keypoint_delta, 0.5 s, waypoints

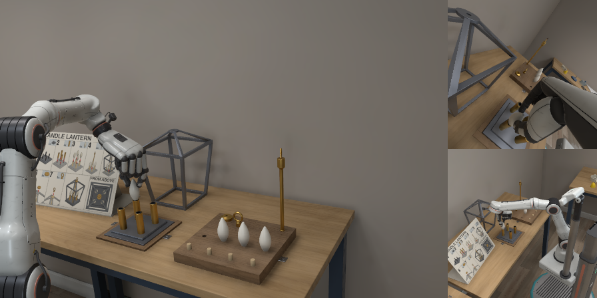R -342 551 1381, 0 100 1, 92 0 -38, 9, tips 20 45 176, 23 87 177, 10 64 88, -14 61 79, -31 59 72. Base. Camera 680, -2 31 95, 100 6 0

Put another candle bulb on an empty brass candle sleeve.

R542470445498498538542492543t499485500i499516501m499497510r500497509l501497508 B500500500
